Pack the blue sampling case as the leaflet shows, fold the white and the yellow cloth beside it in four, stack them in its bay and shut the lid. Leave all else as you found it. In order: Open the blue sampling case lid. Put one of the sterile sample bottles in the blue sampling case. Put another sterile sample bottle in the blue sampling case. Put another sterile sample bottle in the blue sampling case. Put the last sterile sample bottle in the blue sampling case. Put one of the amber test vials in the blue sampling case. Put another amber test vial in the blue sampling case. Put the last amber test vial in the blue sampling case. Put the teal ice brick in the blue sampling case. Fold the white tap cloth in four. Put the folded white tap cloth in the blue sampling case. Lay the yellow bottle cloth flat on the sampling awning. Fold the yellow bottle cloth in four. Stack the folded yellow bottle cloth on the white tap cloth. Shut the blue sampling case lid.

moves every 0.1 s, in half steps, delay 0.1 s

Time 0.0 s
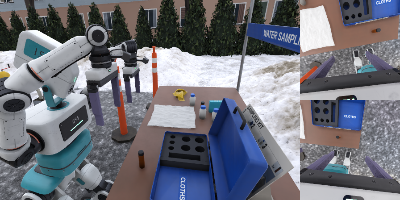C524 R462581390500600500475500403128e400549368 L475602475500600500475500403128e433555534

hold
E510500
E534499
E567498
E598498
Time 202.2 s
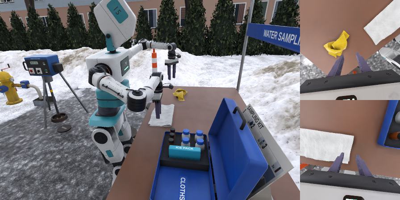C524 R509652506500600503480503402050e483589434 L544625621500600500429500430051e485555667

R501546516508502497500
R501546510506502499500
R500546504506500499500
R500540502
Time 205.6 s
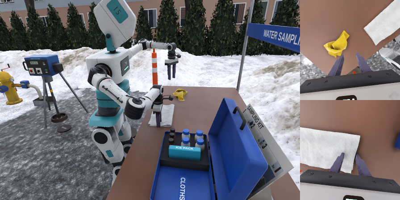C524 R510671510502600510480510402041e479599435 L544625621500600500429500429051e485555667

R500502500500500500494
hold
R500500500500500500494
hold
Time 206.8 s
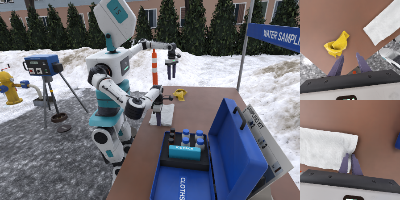C524 R510671510502600509480510402008e480599435 L544625621500600500429500429051e485555667

R500506500500502500497
hold
R500506500500500500497
hold
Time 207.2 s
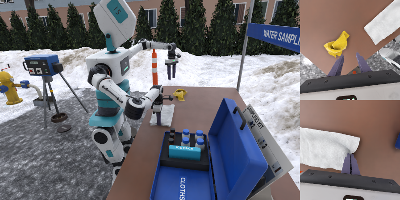C524 R510671511502600510479510403002e479599435 L544625621500600500429500429051e485555667

hold
R500506498500500502504
hold
hold
hold
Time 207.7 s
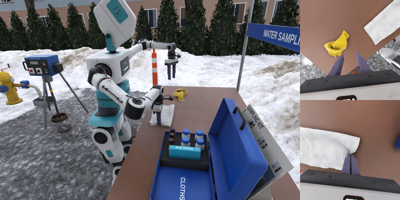C524 R510671511502599510480510403002e479599435 L544625621500600500429500429051e485555667

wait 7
R500496502
R500484504
R501474510500502498500
R501468514
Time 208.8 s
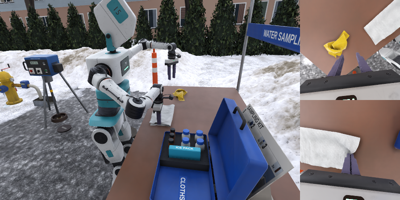C524 R510669511502600510479510403002e480599435 L544625621500600500429500429051e485556667

R504468518
R506472520
R504478520
R504482518
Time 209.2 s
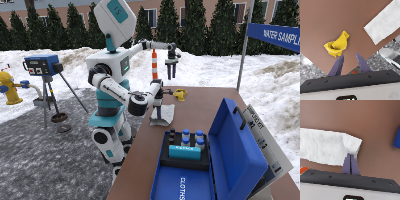C524 R511663515502599510479510403002e483596437 L544625621500600500429500429051e485555667

R503490510
hold
R500500500
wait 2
R497500492
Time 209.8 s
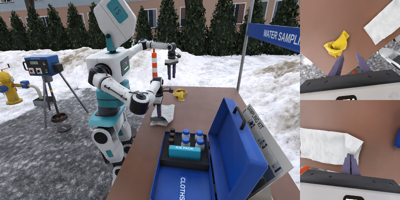C524 R511660517502599510479510403002e485595439 L544625621500600500429500429051e485555667

R496502482
R494504474502498500500
R493506470
R493510472
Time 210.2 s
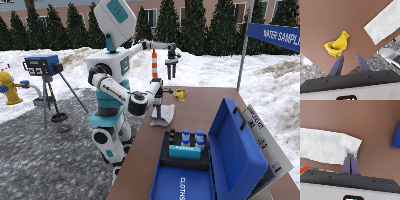C524 R510661514502599510480511403002e482595436 L544625621500600500429500429051e485555667

R494514476
R495522484
R497528492
R500524500
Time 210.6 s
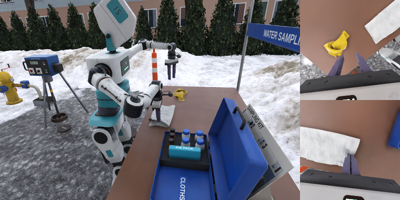C524 R509664509502599511480511403002e478596432 L544625621500600500429500429051e485555667

R503518506
R501510506
hold
R500500502
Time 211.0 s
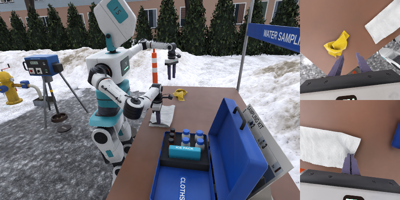C524 R509668509502599510480511403002e478598433 L544625621500600500429500429051e485555667

hold
R500500500500500500540
R500500500500500500540
R500500500500500500540
R500500500500500500540
